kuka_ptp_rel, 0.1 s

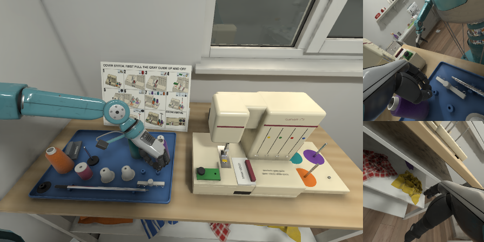R joints -23 38 1 114 20 -43 20, 341 -361 678, 0 0 -100, 100 0 0, 96, tips 15 -12 123, 21 106 124, 4 106 125. L joints 106 67 -120 116 114 -41 -56, 400 226 870, 1 1 -100, -6 100 1, 15, tips 15 -32 124, 24 -61 125, 7 -62 125. Torso joints 272. Base. Head 22 42. Camera 160 32 1334, 69 28 -67, 38 -93 0

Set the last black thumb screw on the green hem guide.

R: PTP_REL {A1 0.04, A2 -0.05, A3 -0.08, A4 -0.17, A5 -0.03, A6 0.11, A7 -0.03}
L: PTP_REL {A1 2.60, A2 2.38, A3 0.45, A4 3.56, A5 -3.62, A6 -0.98, A7 7.44}
L: GRIP(0.1)
L: SET_thumb({thumb_x 0.0, thumb_y -1.0, thumb_z -0.5})
